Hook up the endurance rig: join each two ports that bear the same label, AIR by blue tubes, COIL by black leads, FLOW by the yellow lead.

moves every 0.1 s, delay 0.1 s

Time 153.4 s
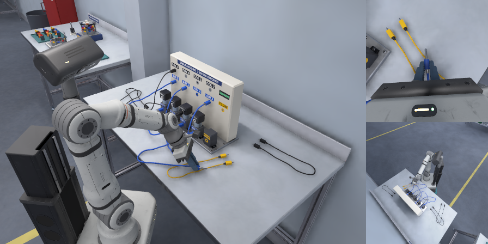C536 R514700446549586490480500402013e430607389

R497456508500493500500
R493453516500489500500
R489455525500487500500
R488459533500486500500
R487464539500485501500
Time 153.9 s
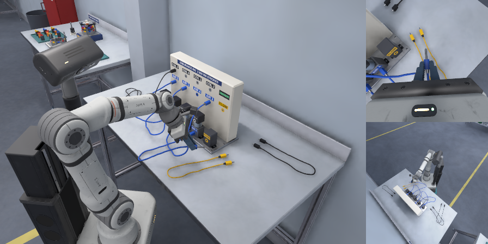C536 R509677456551586499499500400013e426608382

R486468543500485501500
R486472546500485500500
R486476548500486500500
R486479549500486500500
R487482551501485500500
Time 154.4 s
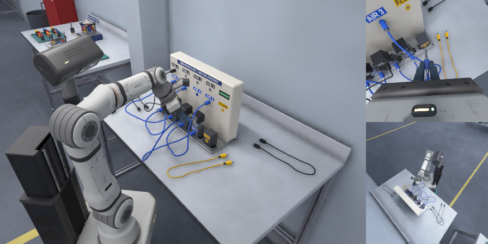C536 R502663480549587512525499403013e433606389

R490486553501485500500
R496492554501484500500
R502499555500484500500
R509506551500484500500
R514511546501485500500
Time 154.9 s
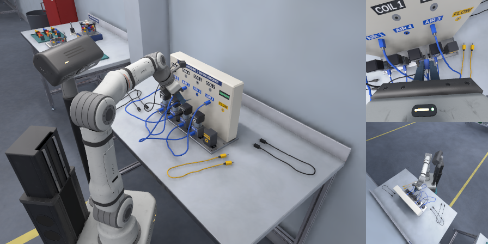C536 R501660508543587525551499414013e441606406

R515512534501489500500
R513510522501492500500
R509506512
R506504506
R503501503
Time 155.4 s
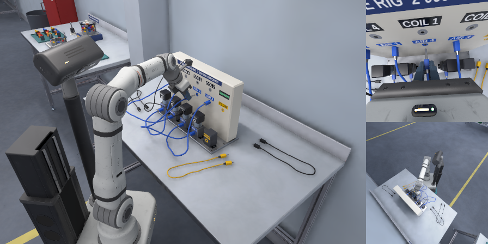C536 R506664519540586531561500421013e445607415

R502500502
hold
R501500500
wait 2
R501500501
R504501503
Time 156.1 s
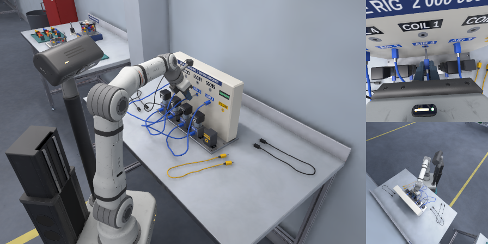C536 R507665519540586531561500421013e446607416

R509501506
R512501509
R513500510
R513500509
R512500509
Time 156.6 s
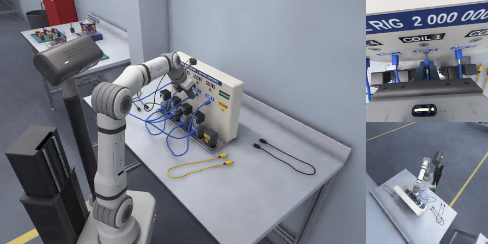C536 R511665523540587531561500421013e448608420

R513500509
R515501511
R517501513
R516500511
R513500509
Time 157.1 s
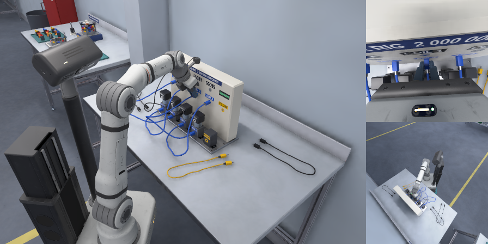C536 R514665525538588529561500421013e451610425

hold
R512500509
R507500505
R502500501
R501500500
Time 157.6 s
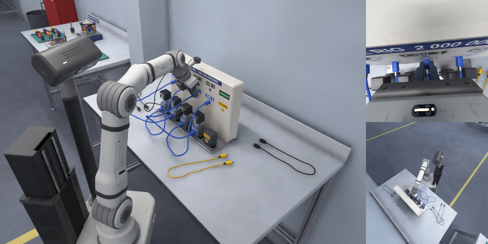C536 R514665525538588530561500421013e451610424

R500500499
hold
hold
R500499499500500499516
hold
hold
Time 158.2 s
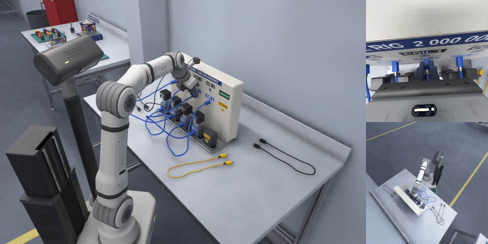C536 R514665525539587531561500421013e450609423

R499498498500500500500
R495492497
R492483494500498500500
R490475487500496500500
R492473480500494500500
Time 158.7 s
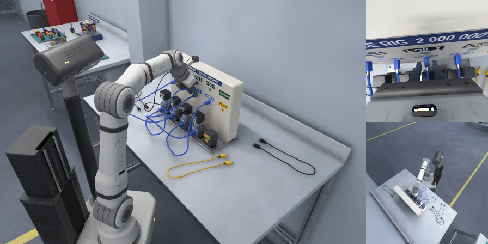C536 R512662524539587531562500422029e449609421

R501480470500490500500
R511490463500486500500
R519498455500482500500
R524501451500479501500
R529503449500477500500
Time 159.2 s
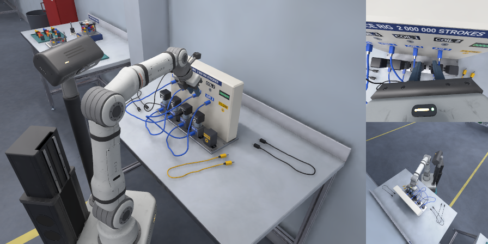C536 R515654507532586539577500436029e444606407

R533506450499475500500
R536510453499473500500
R540514458499471500500
R544518464500470500500
R546521470500470500500
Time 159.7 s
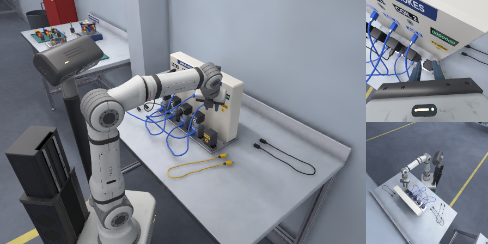C536 R535658480508587549598501482029e451607406

R548525478500470499500
R550528485500470499500
R551531492500471500500
R551533498500473500500
R549534505500475499500
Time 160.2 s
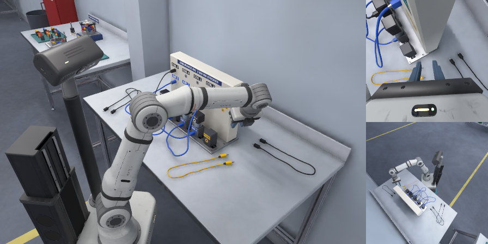C536 R558671471484586548595501530029e479615413

R546533510500477499500
R540529511500481500500
R533524511500485500500
R525518510500488499500
R519515509500491499500
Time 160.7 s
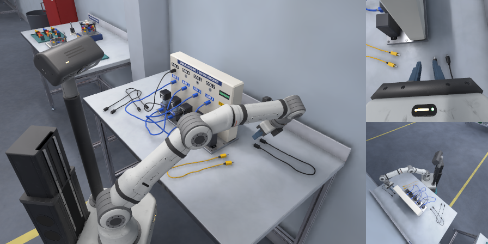C536 R580687475467586538577501564029e511641423

R510509506500495500500
R502504503
hold
hold
hold
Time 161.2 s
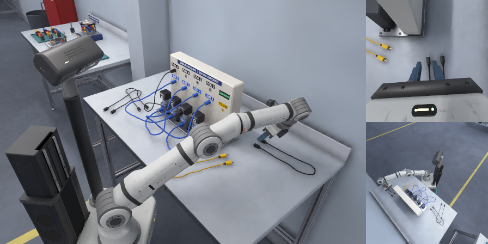C536 R585691478464587535571501570029e518652427

R499510503
R497520505501500499500
R497525507
R497522505
R498518504
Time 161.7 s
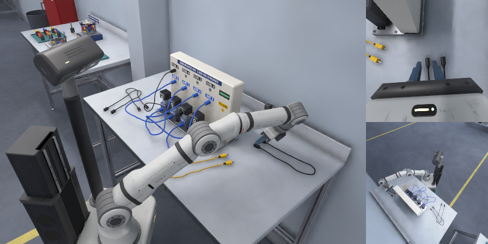C536 R584699480465587536571499570029e517650427

R498513503
R498510502
R498510502
hold
R499502500
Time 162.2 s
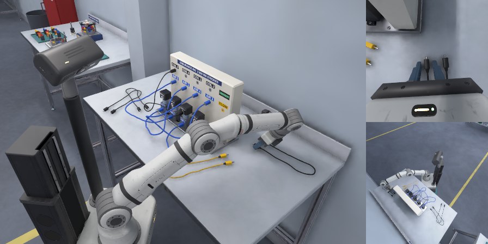C536 R583706481465587536571499570029e516649428

R500501500500500500471
hold
hold
hold
hold
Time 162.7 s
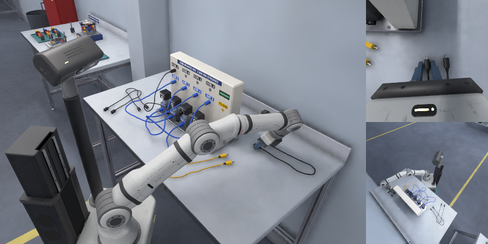C536 R583706481465587536571500570014e516649428

R500501501
hold
hold
R500490501500501500500
R499478500500503500500
R497462493500505500500
